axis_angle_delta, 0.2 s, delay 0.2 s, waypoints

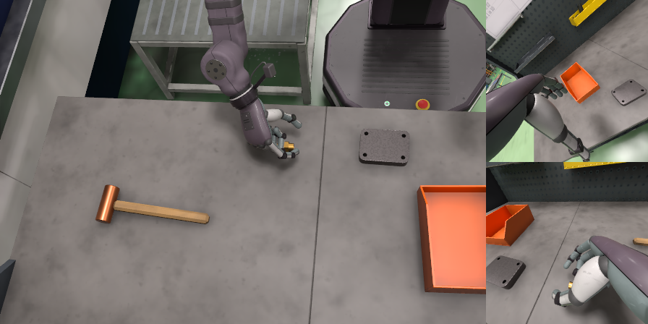R 610 -312 62, -8 63 -77, 99 0 -11, 30, tips 15 7 140, 15 70 140, 6 35 80, -9 32 70, -22 32 62. L 525 71 274, 0 0 -100, -100 0 0, 114, tips 15 24 137, 21 -109 141, 4 -109 140, -13 -110 136, -28 -111 118. Camera 1043 -202 1068, -34 -21 -92, -13 98 -17

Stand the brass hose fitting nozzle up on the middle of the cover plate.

right position: 0.0 -2.7 -1.5; rotation: 0.98 0.17 -0.08 4.7; gripper: 2.9; thumb: 0.0 0.2 0.0; index: 0.0 0.3 0.1; middle: 0.1 0.0 0.0; ring: 0.0 0.0 0.0; little: 0.0 0.0 0.0
left position: 0.0 0.0 0.0; rotation: -0.83 -0.32 0.46 0.1
